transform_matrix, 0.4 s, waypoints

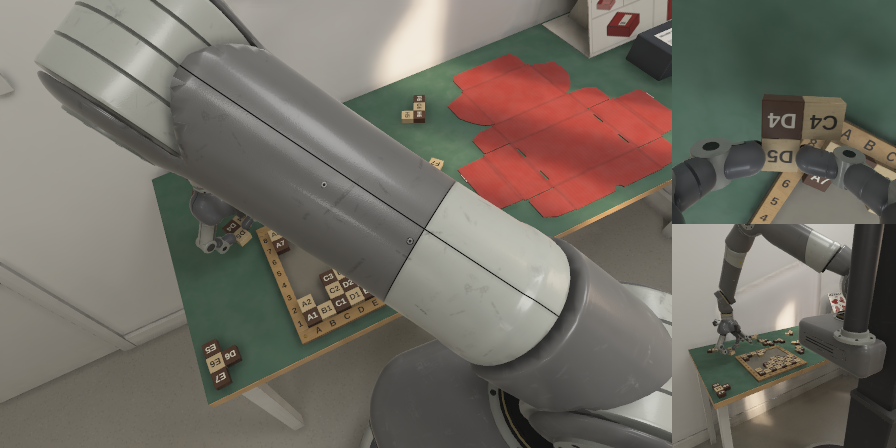R 573 301 69, 2 0 -100, 50 -87 1, 21, tips 0 -26 158, 30 125 157, 0 19 160, -30 126 156. Base. Camera 43 188 775, 55 -9 -83, -33 -94 -12
matrix: 0.867 0.497 0.019 0.573 0.497 -0.868 0.001 0.301 0.017 0.009 -1.000 0.069; gripper: 0.021; thumb: 0.000 -0.026 0.158; index: 0.030 0.125 0.157; middle: 0.000 0.019 0.160; ring: -0.030 0.126 0.156
base: 0.000 0.000 0.000

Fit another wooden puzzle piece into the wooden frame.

matrix: 0.547 0.837 0.005 0.508 0.837 -0.547 0.016 0.179 0.016 -0.005 -1.000 0.066; gripper: 0.007; thumb: 0.000 -0.019 0.155; index: 0.030 0.127 0.155; middle: 0.000 0.008 0.155
